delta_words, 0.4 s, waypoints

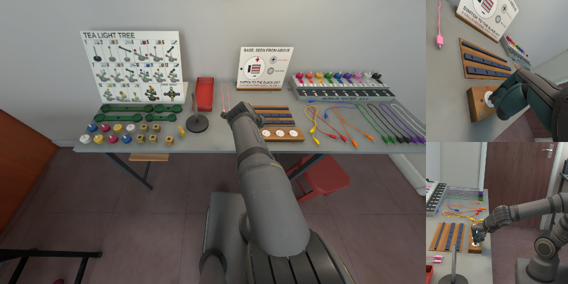R 163 448 355, 9 99 6, 76 -10 64, 0, tips 18 36 68, 15 38 104, 5 37 63. Base. Camera 479, 0 83 56, 100 0 0

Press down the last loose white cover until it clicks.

R right 5 up 10 away 2 tipnear 1t501501501i498508502m500500500 B500500500
